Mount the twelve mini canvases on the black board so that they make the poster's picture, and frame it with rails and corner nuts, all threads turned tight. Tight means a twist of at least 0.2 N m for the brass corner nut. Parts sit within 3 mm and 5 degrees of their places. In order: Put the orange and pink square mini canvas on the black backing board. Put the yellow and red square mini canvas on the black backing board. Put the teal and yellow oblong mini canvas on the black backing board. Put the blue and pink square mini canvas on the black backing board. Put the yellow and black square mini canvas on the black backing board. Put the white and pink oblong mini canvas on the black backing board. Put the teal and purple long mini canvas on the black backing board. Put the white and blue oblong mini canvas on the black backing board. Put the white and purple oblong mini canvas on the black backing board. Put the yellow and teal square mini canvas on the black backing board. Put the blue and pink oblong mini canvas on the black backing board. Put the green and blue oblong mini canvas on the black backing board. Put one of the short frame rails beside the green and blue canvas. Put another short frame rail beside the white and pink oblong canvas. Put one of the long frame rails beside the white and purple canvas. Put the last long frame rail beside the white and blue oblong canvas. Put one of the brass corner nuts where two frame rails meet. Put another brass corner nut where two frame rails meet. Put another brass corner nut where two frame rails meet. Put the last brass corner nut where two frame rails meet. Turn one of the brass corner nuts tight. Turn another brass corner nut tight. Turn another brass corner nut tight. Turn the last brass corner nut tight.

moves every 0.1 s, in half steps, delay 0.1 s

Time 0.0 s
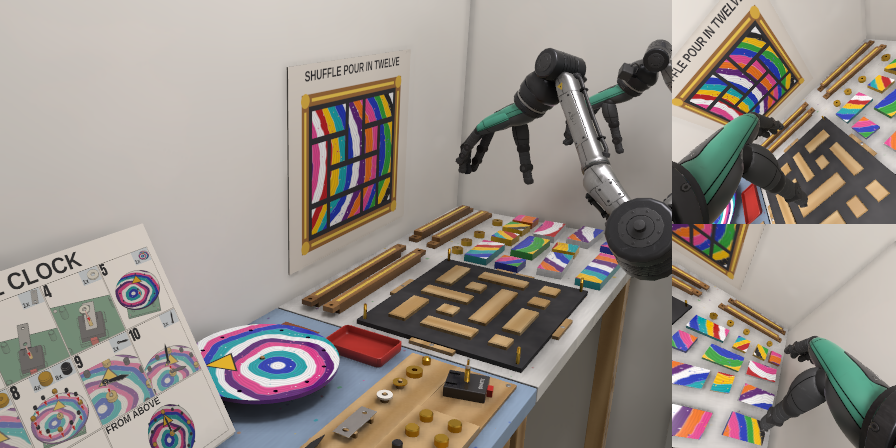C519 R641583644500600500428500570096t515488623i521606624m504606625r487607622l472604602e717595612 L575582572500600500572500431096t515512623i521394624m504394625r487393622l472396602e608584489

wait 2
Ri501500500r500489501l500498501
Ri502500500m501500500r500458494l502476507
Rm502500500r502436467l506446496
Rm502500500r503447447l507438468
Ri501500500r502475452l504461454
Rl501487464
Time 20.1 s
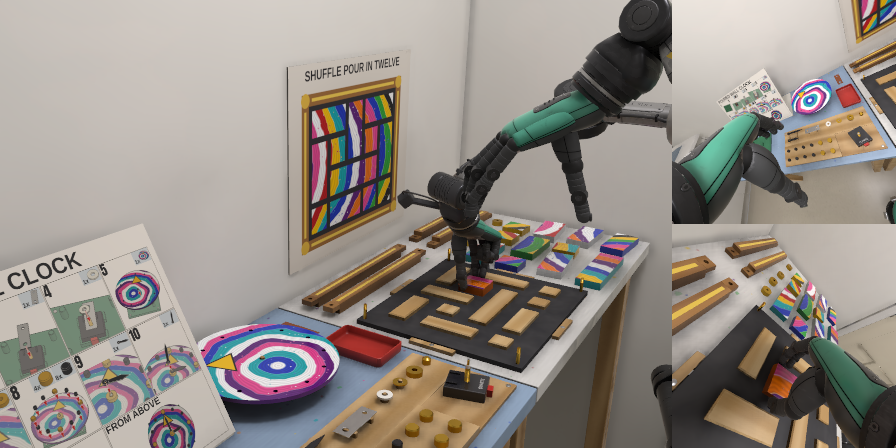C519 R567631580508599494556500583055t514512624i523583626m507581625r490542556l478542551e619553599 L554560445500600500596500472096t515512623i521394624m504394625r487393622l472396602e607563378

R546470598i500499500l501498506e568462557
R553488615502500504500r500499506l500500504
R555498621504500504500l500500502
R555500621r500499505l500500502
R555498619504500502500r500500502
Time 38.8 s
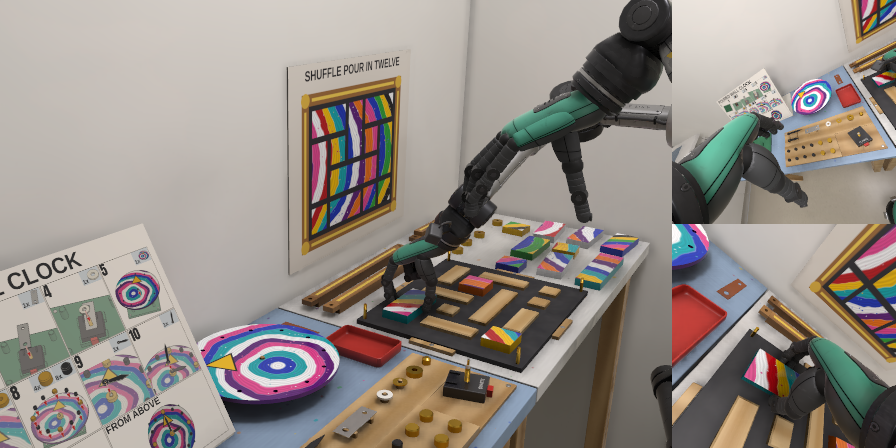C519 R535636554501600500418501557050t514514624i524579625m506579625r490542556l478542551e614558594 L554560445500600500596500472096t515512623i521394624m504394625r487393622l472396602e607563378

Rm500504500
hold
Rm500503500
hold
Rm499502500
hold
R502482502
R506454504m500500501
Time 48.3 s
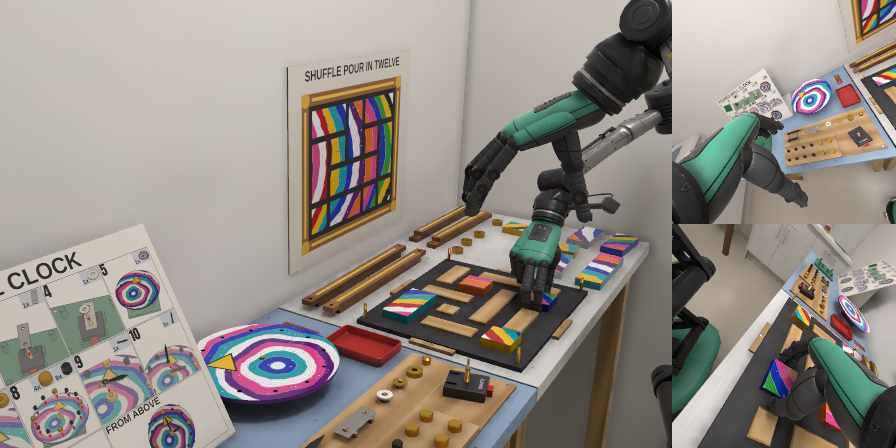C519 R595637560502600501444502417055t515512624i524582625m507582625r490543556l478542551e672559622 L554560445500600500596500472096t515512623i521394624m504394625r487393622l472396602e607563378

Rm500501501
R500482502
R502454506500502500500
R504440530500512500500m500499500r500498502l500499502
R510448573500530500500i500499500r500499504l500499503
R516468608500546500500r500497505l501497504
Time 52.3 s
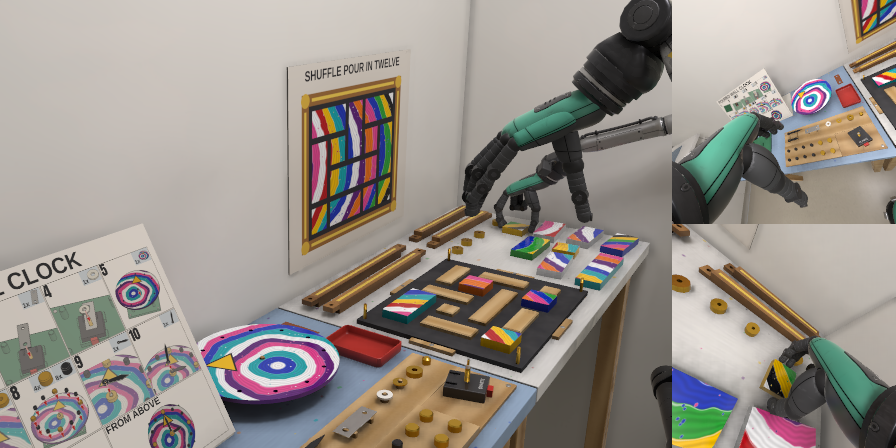C519 R610639669501600500420501560057t515511624i524583625m507583625r490540566l478539559e699560617 L554560445500600500596500472096t515512623i521394624m504394625r487393622l472396602e607563378

hold
hold
Rt500505500i500495500m499495500
hold
Rt500505500i500495500m500495500
Rt500504500i500495500m500495500
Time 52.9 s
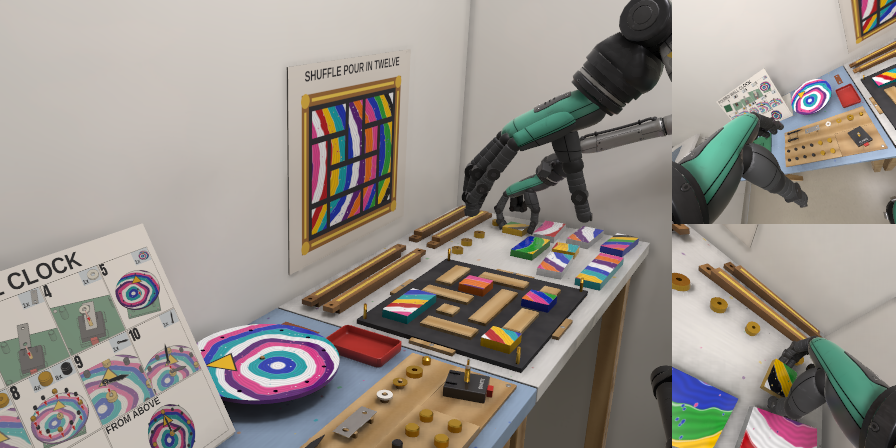C519 R610639669500600500420500560049t515514624i524579625m506579625r490540566l478539559e699560617 L554560445500600500596500472096t515512623i521394624m504394625r487393622l472396602e607563378

Rt500499500i500495500m500495500
Rt500502500i499499500m500499500
Rt501509499i499498499m500498499r500500498l501500499
Rt501517498i499496499m500496498r500500497l501500497
R500484500500498500500i500494499m500494498
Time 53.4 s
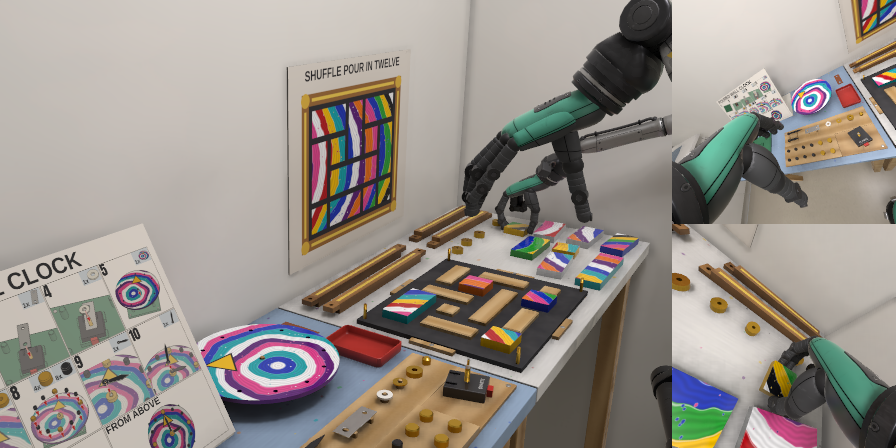C519 R610639669500600500420500560047t515515624i524577625m506577625r490540565l479539559e699560617 L554560445500600500596500472096t515512623i521394624m504394625r487393622l472396602e607563378

R498454496t501515498i500492499m500492498r500500497
R498438472500486500500r500500497l500500498
R495442431500468500500l500500498
R494462397500450500500i499492499r500500497l500501498e542506481
R492482377500440500500e538510481
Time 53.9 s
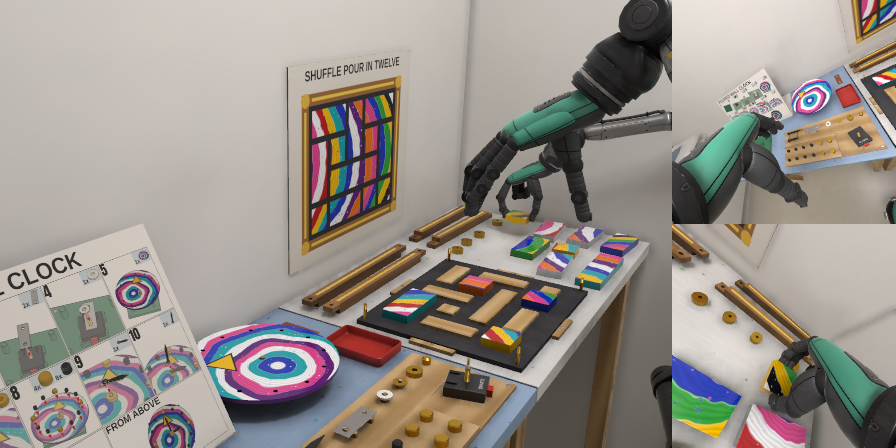C519 R610628660500600501412500547045t515516624i524576625m507577625r490540561l479540555e707560613 L554560445500600500596500472096t515512623i521394624m504394625r487393622l472396602e607563378

R490494367498436500500r500500497l500501498e527510484
R491500363498434500500e517508489
R491502363498434500500e508506497
R491502363498434500500r500501498l500501498e500502500
R491500363498434500500e489502507
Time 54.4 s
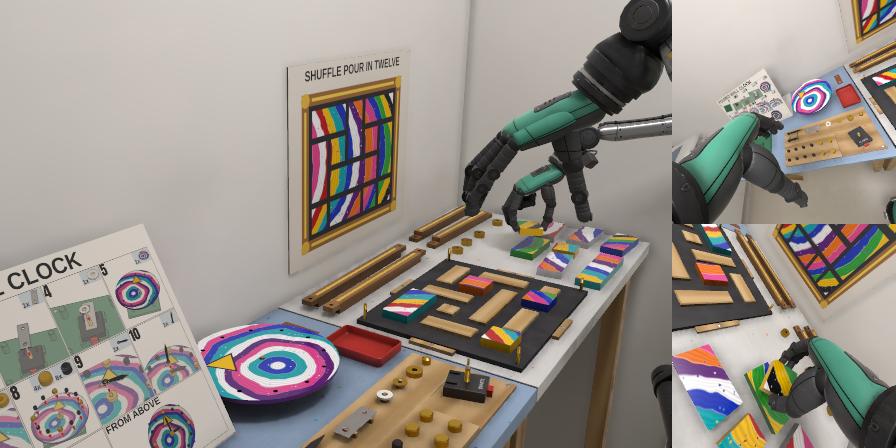C519 R607626627500600502400500492045t515516624i524576625m507576625r491540558l479541553e711562611 L554560445500600500596500472096t515512623i521394624m504394625r487393622l472396602e607563378

R491500363498434500500
R491502363498434498500r499502499
R493500363498434498500
R493502365498434500500
R492504367498436500500
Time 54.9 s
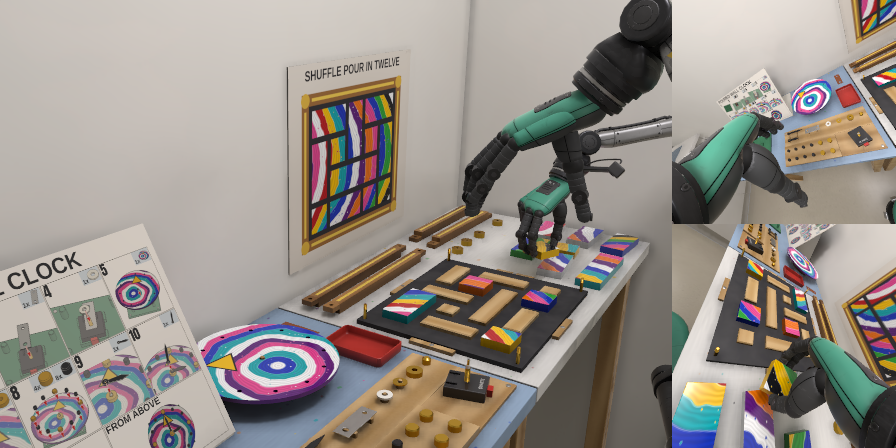C519 R605626592500600502421501439045t515516624i524576625m507576625r490542556l478542551e702560616 L554560445500600500596500472096t515512623i521394624m504394625r487393622l472396602e607563378

R495516389498448500500
R498534430498468500500
R499538468498484500500
R501524490
hold
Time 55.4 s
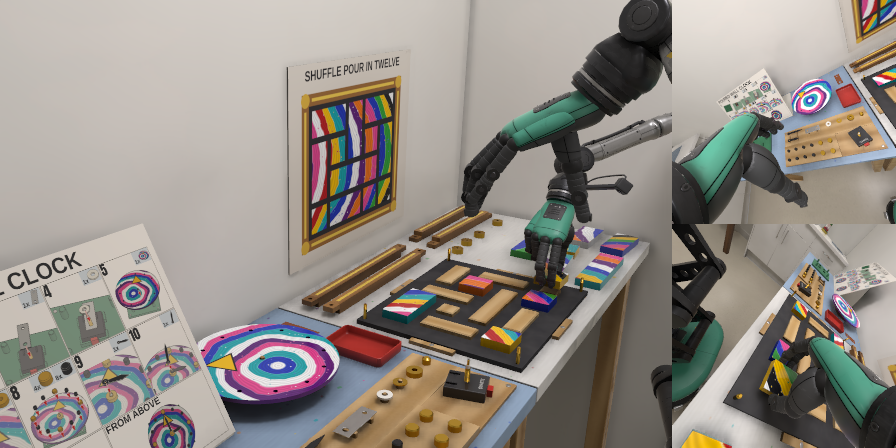C519 R604633573500600502445501416045t515516624i524576625m507576625r490542556l478542551e690559620 L554560445500600500596500472096t515512623i521394624m504394625r487393622l472396602e607563378

hold
R500500500
hold
hold
hold
R500508500
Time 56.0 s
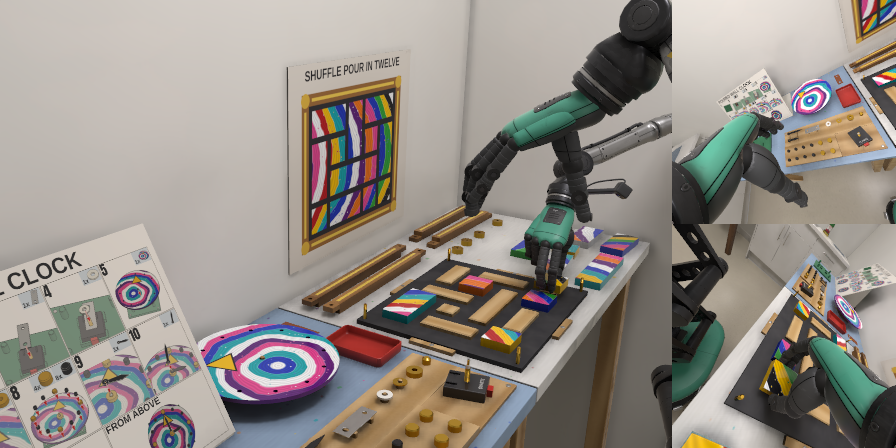C519 R604633573500600501445501416045t515516624i524576625m507576625r490542556l478542551e690559620 L554560445500600500596500472096t515512623i521394624m504394625r487393622l472396602e607563378

R498516500500502498500
R498514502
hold
R500504500
hold
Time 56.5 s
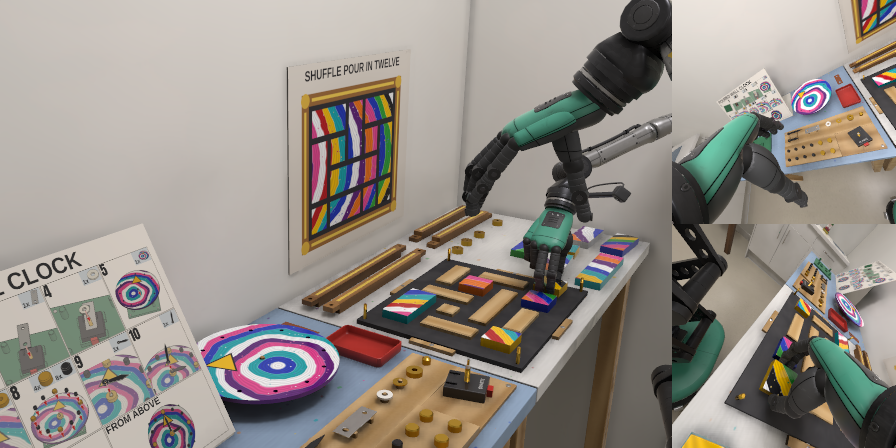C519 R604635573500600501444501417045t515516624i524576625m507575624r490542556l478542551e689559620 L554560445500600500596500472096t515512623i521394624m504394625r487393622l472396602e607563378

Rt500516497m499495499r500501500
hold
Rt500512499i500495500m500496500
R500502500t500504500i500498500m500499500r500499500
R500500502t500499500i500501500m500501500
R502498502i500502500m500502500
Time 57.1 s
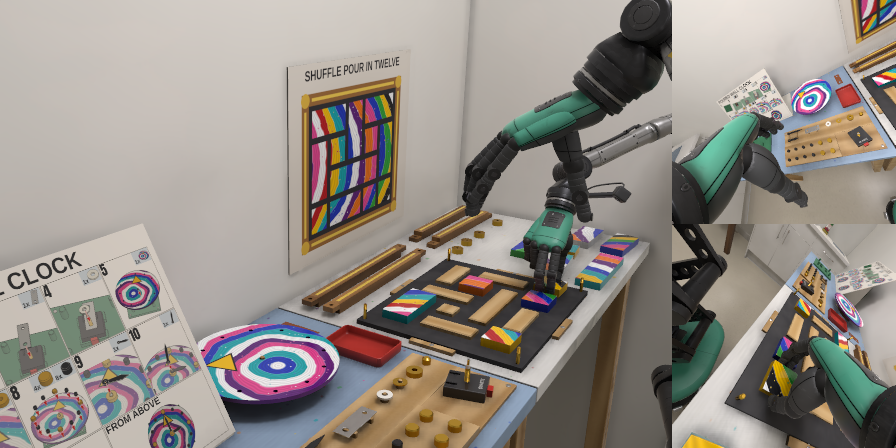C519 R604635573500600501444501417047t515514625i524576626m506576625r490542556l478542551e689559620 L554560445500600500596500472096t515512623i521394624m504394625r487393622l472396602e607563378

R500494500t500499500i500503500m500502500
R500488500t500498500i500503500m500503500
R500482502
R503466510500506500500i500502500m500502500r500500501l500499501
R506452527500512500500t501500500r500498503
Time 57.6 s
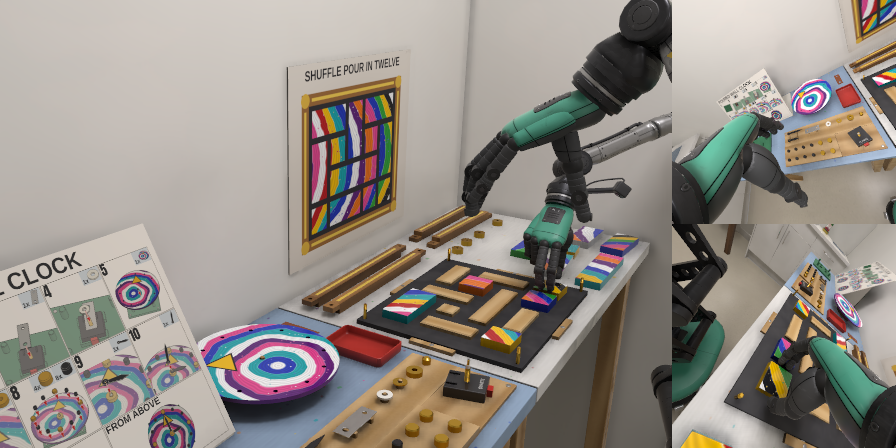C519 R604631574500600501443501418053t515512625i524580625m507579625r490542556l478541551e691559620 L554560445500600500596500472096t515512623i521394624m504394625r487393622l472396602e607563378

R517462564500530500500t500501500m500501501r500499506l501498505e570512473
R528482601500546500500l501499504e589516461
R535496621500556500500r500500503l501498504e592516457
R534498627500558500500m500501500r500500502l500499504e576510458
R534502627500560498500r500500502e561510461
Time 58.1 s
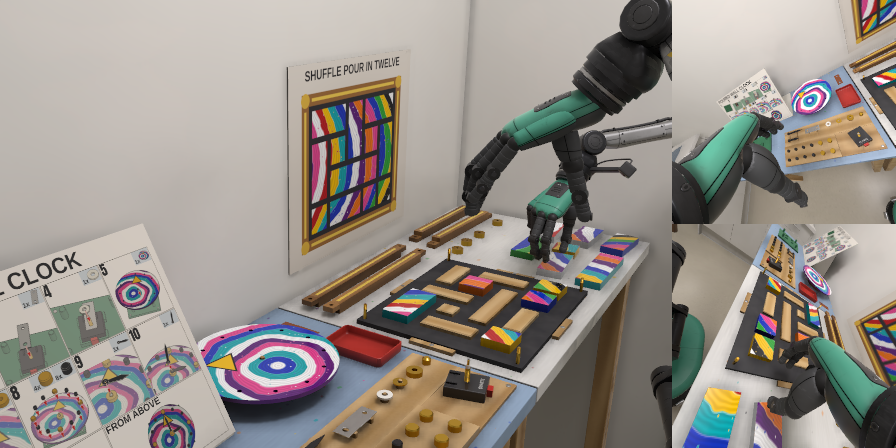C519 R610626598500600501416500445053t515512625i524580625m507581626r490540562l479539557e711562611 L554559445500600500596500472096t515512623i521394624m504394625r487393622l472396602e607563378

R534502625500560498500r500500502e547508466
R534500625502558500500r500500502e536504471
R534500627502558500500r500500502e528500478
R534500627502558500500e517498485
R534498625502558500500e509498493
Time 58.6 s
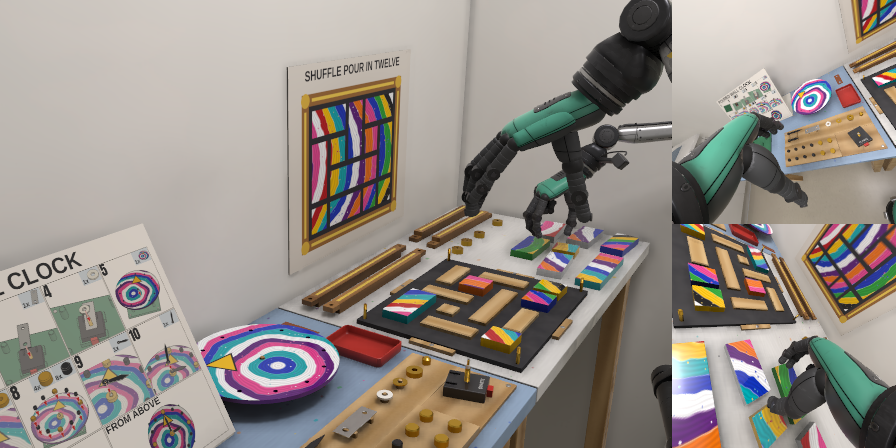C519 R619626630500600500400500495053t515512625i524580625m507581625r490540565l478539559e720563604 L554559445500600500596500472096t515512623i521394624m504394625r487393622l472396602e607563378

R534500623502558500500l500500501e502498498
R532500625502558500500e494496506
R533508621502556500500e489492511
R530520609502550500500e483498515
R518534572502534500500
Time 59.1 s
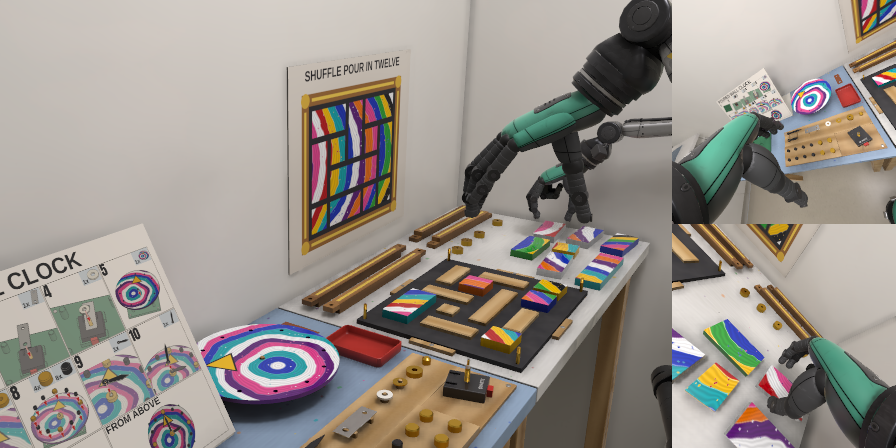C519 R628628660500600499410500543053t515513625i524580625m507581625r490541566l478539560e719562605 L554559445500600500596500472096t515512623i521394624m504394625r487393622l472396602e607563378

R507548535502516500500
R499534508
R500516502
R498502498502500498500
hold
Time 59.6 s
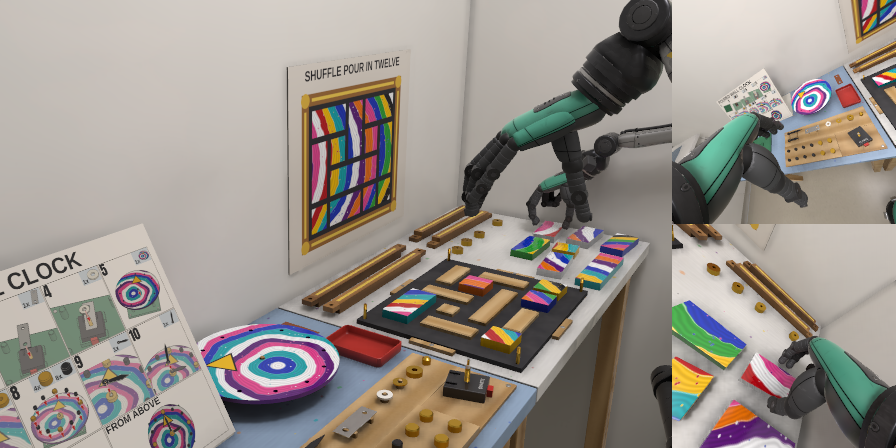C519 R629635665500600500413500550053t515513625i524580625m507581625r490541566l478539560e716562607 L554560445500600500596500472096t515512623i521394624m504394625r487393622l472396602e607563378

hold
R500500500
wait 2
R502516500t500498500i500502500m500501500
R502528500
R500526500
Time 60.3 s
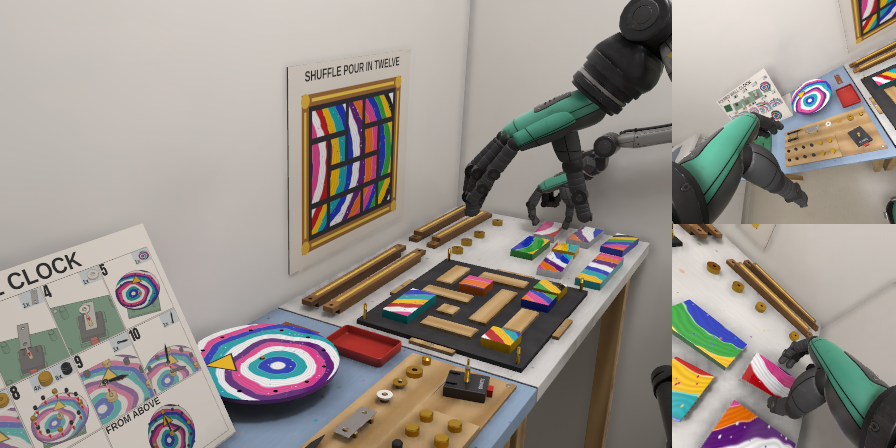C519 R629637665500600500413500550054t515512625i524581625m507582625r490541566l478539560e716562608 L554560445500600500596500472096t515512623i521394624m504394625r487393622l472396602e607563378

hold
R500502500
hold
hold
Rt500505500i500495500m500495500
hold
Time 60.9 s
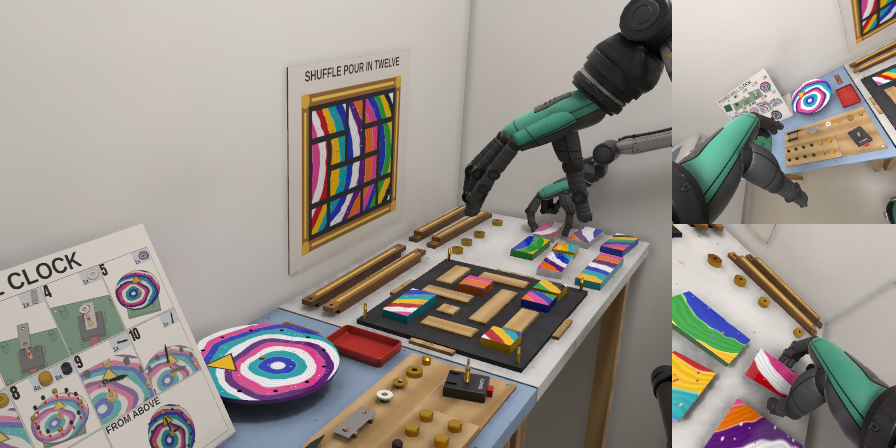C519 R629639665500600500413500550055t515511625i524581626m507582625r490541566l478539560e715562608 L554560445500600500596500472096t515512623i521394624m504394625r487393622l472396602e607563378

Rt500505500i500495500m500495500
Rt500504500i500495500m500495500
Rt500499500i500498500m500499500
Rt500505499i499498499m500498499l501501499
Rt501512498i499496499m500496498r500500497l501501498
Rt501517497i499494499m500494498l501501497
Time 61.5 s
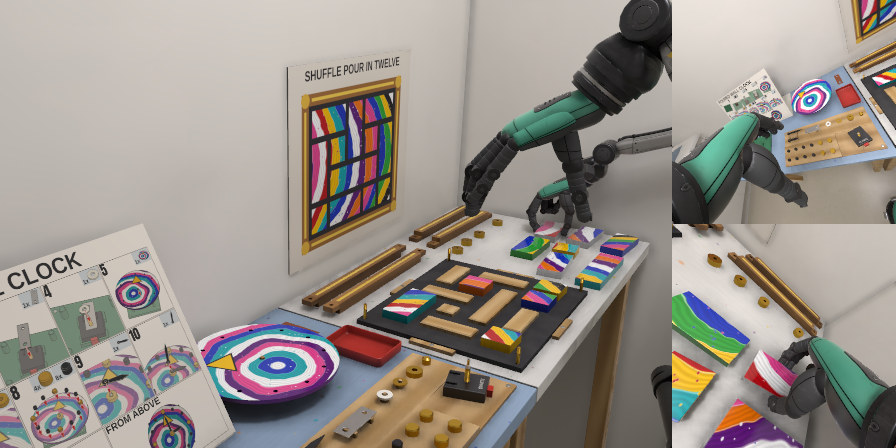C519 R629639665500600500413500550046t515515624i524577625m507577625r490541565l479539559e715562608 L554560445500600500596500472096t515512623i521394624m504394625r487393622l472396602e607563378

R500484498t501514498r500500497
R498454496500498502500t501514498i499492499m499492499r500500497l501500498
R486436477500492500500r500500497l500500498
R464438443500482500500l500500498e513500491
R445458411500472500500t500514498i500492499r500500497l500500498e504502496
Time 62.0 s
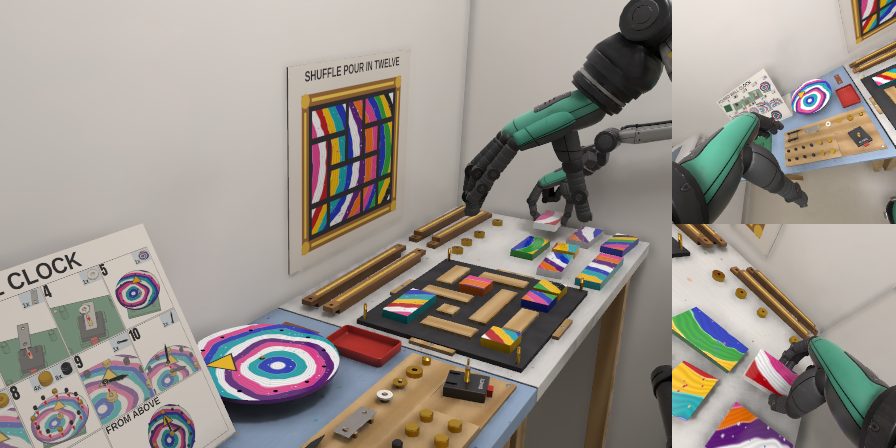C519 R626629660500600500410500544045t515516624i523577625m506576625r490540561l479540555e718562606 L554560445500600500596500472096t515512623i521394624m504394625r487393622l472396602e607563378

R434478395500464500500e496500504
R431496386498462500500m500493498r500501497l500501498e481498515
R429500384498462500500e472498520
R429500382498462500500e464496525
R429500382500460500500r499501498l500501498e455496531
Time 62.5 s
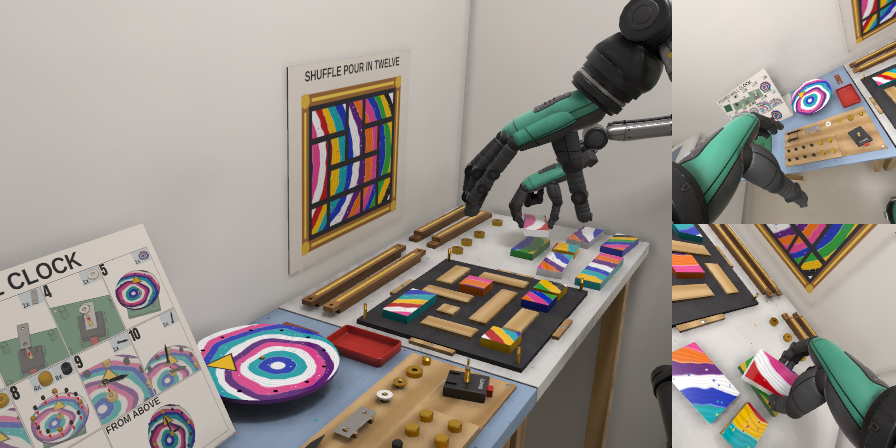C519 R609626631500600501401500514045t515516624i524576625m506576625r490541558l479541553e713561610 L554560445500600500596500472096t515512623i521394624m504394625r487393622l472396602e607563378

R429500382498460500500e445494534
R431500384498462500500e435494535
R431500384498462500500
R431498384500462502500
R429498382500462502500
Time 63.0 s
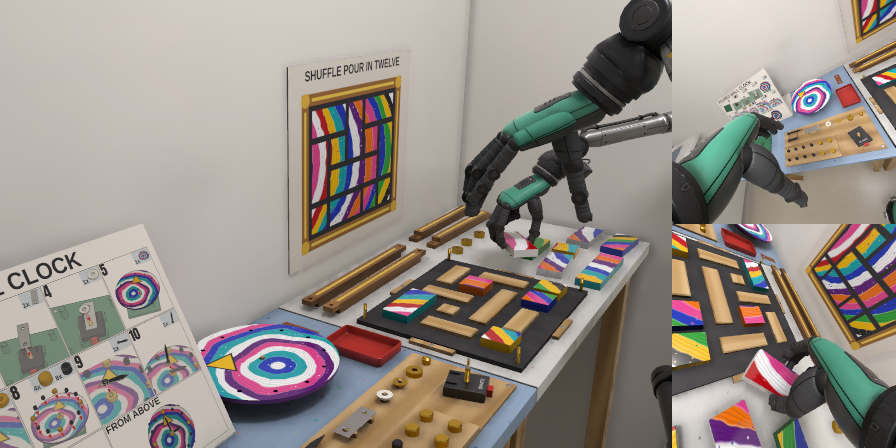C519 R590626602500600501402501479045t515516624i524576625m506576625r490542556l478542551e695559619 L554560445500600500596500472096t515512623i521394624m504394625r487393622l472396602e607563378

R431500382500462500500
R431500382498462500500
R431498384498462502500e379484509
R431500386500462502500e372484496
R431498386500462502500e369486484
